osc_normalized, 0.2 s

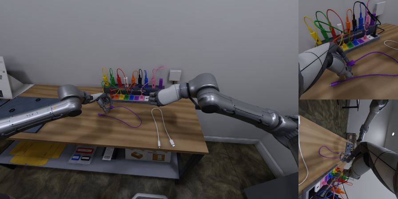R 536 12 195, 64 50 -58, -60 80 3, 15, tips 15 28 134, 17 73 136, 7 47 80, -11 43 71. L 580 283 61, -5 -40 -91, -99 11 0, 3, tips 18 -39 122, 19 -66 123, 7 -49 67, -11 -46 60. Base. Head 4 42. Camera 138 7 555, 74 5 -67, 7 -100 0

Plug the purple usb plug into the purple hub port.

[-0.032, 0.103, 0.015, 0.053, -0.053, 0.180, 0.71, 0.000, 0.000, 0.000, 0.000, 0.000, 0.000, 0.000, 0.000, 0.000, 0.000, 0.000, 0.000, -0.051, -0.039, 0.067, -0.212, 0.030, -0.044, 1.00, 0.000, 0.000, 0.000, 0.000, 0.000, 0.000, 0.000, 0.000, 0.000, 0.000, 0.000, 0.000, 0.000, 0.000, 0.000, 0.000, 0.000]
